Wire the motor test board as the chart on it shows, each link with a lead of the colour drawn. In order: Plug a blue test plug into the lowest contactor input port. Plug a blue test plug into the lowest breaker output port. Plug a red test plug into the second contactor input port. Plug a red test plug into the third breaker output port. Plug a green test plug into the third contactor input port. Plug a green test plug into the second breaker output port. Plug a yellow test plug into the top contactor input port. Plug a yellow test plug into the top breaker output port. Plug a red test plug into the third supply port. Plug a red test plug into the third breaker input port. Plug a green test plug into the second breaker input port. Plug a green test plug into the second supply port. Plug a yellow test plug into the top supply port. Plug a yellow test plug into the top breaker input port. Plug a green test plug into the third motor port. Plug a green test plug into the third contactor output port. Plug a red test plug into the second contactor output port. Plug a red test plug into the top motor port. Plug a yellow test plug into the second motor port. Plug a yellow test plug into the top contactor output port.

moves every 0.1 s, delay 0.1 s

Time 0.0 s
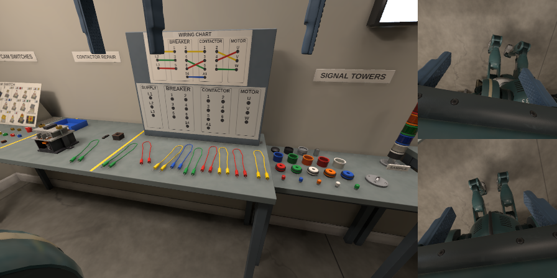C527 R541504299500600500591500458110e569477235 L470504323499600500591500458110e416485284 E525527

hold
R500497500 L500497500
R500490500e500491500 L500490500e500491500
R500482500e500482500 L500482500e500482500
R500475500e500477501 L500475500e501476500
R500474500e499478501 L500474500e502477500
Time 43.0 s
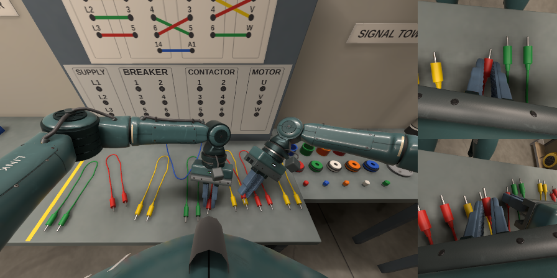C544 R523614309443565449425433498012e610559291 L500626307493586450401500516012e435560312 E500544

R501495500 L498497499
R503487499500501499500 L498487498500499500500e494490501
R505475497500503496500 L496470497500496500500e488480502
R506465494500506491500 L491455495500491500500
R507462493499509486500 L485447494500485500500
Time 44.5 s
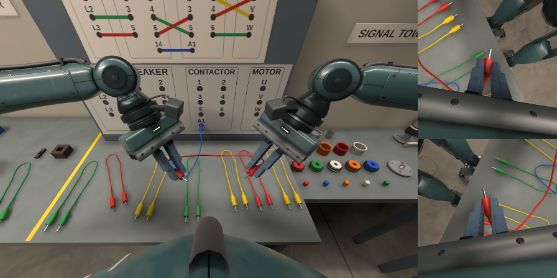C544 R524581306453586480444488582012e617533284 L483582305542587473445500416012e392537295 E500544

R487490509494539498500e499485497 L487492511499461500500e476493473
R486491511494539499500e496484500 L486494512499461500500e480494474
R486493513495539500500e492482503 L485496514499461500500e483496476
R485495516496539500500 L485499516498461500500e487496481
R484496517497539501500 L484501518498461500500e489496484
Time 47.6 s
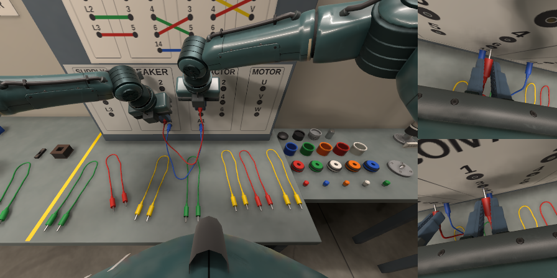C544 R493582368500587550600500500012e558516309 L462594369517585550598479502012e394536297 E500544

R500500513 L500500513
R500500516502500500500 L500500515502500500500
R500500516504500500500 L500500516503499500500
R501500516 L500500515
Re499499500 L500500511503500499500
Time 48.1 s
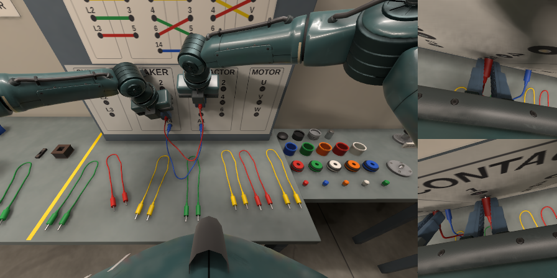C544 R492582373500587550600499500012e556518311 L462594374516585550598480502012e397537300 E500544

hold
hold
R501500507502500501500 L500500507502500500500
R501500503500500501514 L500500503500500500514
R501500502 L500500502
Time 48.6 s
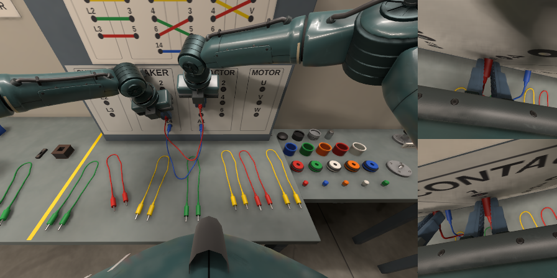C544 R492582373500587550600500500012e556518311 L462594374517585550598479502012e397537300 E500544

hold
R498501501
R498500500 L500500500
R499494494 L499494494
R500486484500499499500 L497486484500501501500e490490491
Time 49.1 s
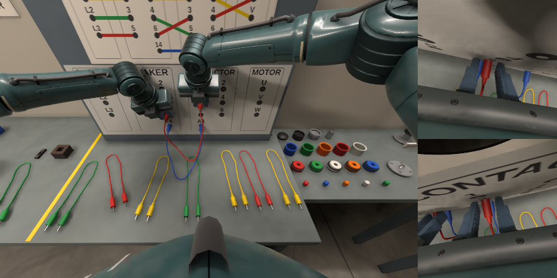C544 R493582373500587549600500500026e557518310 L462594374517585550598479502026e396537299 E500544

R502478468500497500500e514476490 L495479467500503502500e483486484
R504478454500494500500 L494479453500506504500e478485478
R506484446500489500500 L494485446500512505500
R505493445500483500500 L494492445500518506500
R504501449500475500500 L494498449500525506500
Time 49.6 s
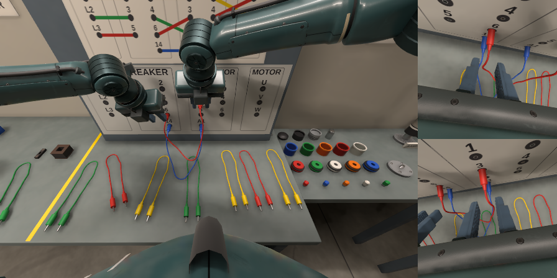C544 R494573355496587550600500509026e566507305 L460585356518585549598484493026e388532290 E500544

R503506455500469500500e536501491 L494502455501531505500
R502510460500466500500e535507493 L495505460501534504500
R501512464499464500500e534512495 L495507463501536504500
R501513468499464500500e531517496 L495508466502536503500
R501514470500463500500e526520497 L495509469502537503500
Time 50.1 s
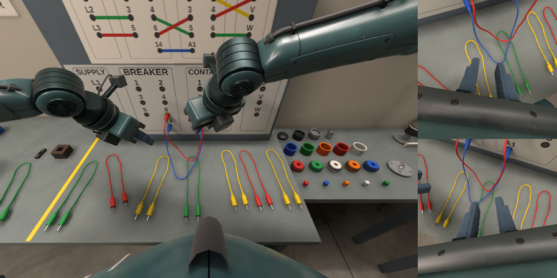C544 R496576333471586541581500559026e584509301 L457586333534586538582493443026e375535274 E500544

R500515472500463500500e523522498 L496508471502536502500
R499515474500463500500e519522500 L497507473502536502500
R499516477500463500500 L497508474501536501500
R498516478500462500500 L498507476501536501500
R498517480501462500500 L498507477501535500500
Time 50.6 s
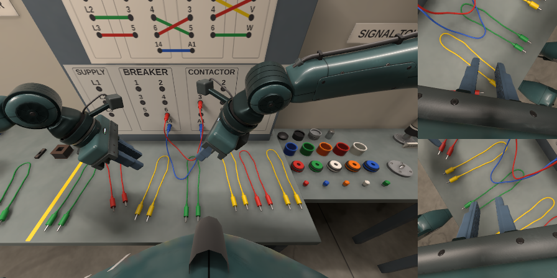C544 R496583318452586514528500596026e595520300 L455590318548587514531498405026e370539264 E500544

R498517480501461500500 L498507477501535500500
R498518482501462499500e491524510 L498508478501535500500e503500509
R497519482500462499500e485522512 L499508480501535500500e506498514
R497518483500462500500e480522513 L499507481500534500500
R497519484500462500500e477522513 L499507481500533500500
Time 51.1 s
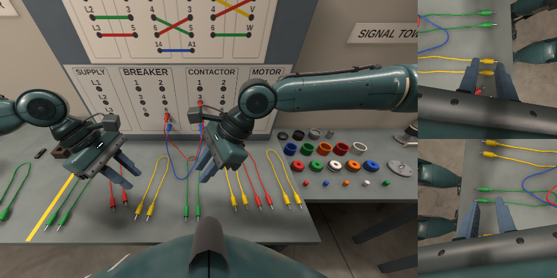C544 R494592308454587480461500592026e593533305 L454594307548586485470500405026e372540267 E500544

R497519485501462500500e475518512 L499508483500533500500
R497520485501462500500e470516512 L499509483500534500500
R497520486500461500500e468515512 L500509484500534500500
R498521487500462500500 L500510486500533500500
R498525488501463500500 L499515489500533501500
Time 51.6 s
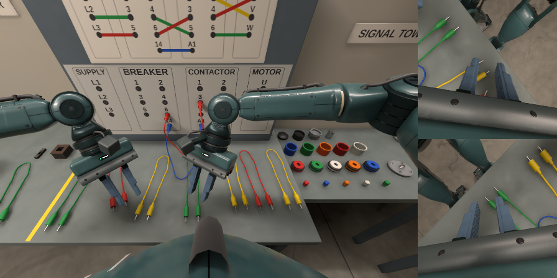C544 R493602300477586456412500547026e579543311 L454598298531586460421500438026e377540277 E500544

R498526492501465500500 L498517495500532500500
R499528500500471500500e470515503 L499522503500527500500
R500528509500479500500e477513501 L499525511500520500500
R501521513501489501500e484508501 L500520510500511500500
R501511512501495500500 L500511505501504500500
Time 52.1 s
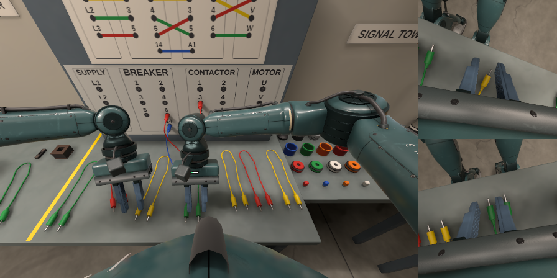C544 R492615299504586450400500493026e563552313 L454608297508586450401500485026e386544289 E500544

R500503508 L500504501501501500500
R500501503500500500500 L500501500e502496502
Le501495501
hold
R500501500
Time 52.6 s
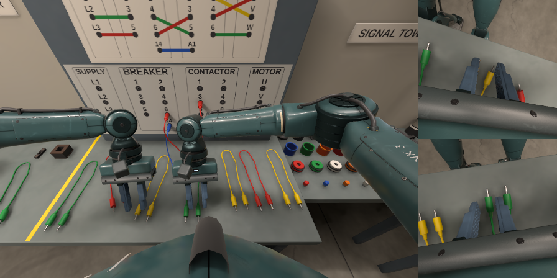C544 R492618302506586450401500489026e561552313 L454610298506586450401500489026e387544291 E500544

R500505499500502500500
R500510498500504500500
R500515497500504500500
R500517498500503500500
R499514499
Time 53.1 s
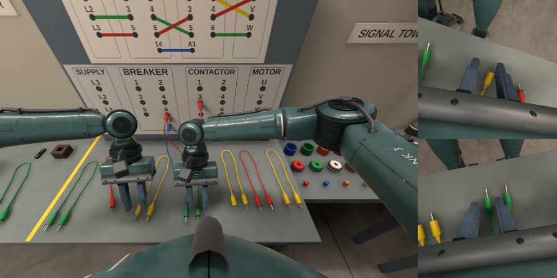C544 R492622301504586450400500493026e561554313 L454610298506586450401500489026e387544291 E500544

R500509500
R500504500
R500502500
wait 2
R500502500501500500474
hold
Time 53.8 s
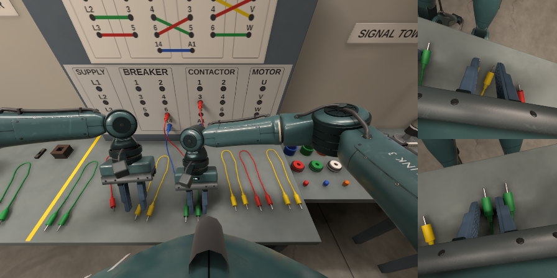C544 R492626301503586450400500494026e561557313 L454611298506586450401500489026e387544291 E500544

hold
hold
hold
hold
R500496498
R500485495
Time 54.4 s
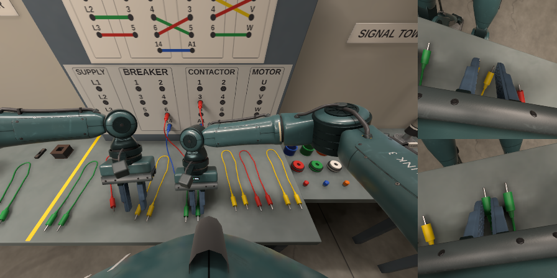C544 R492626301503587451400500494012e561557313 L454610298506586450401500489026e387544291 E500544

R504478493499500506500e518490500 L503501500
R510480494499499517500e539495496 L508502500
R516486496498499525500 L515504501
R517490499498499528500 L521505501500501500500
R517492501498499528500 L529507501500502500500
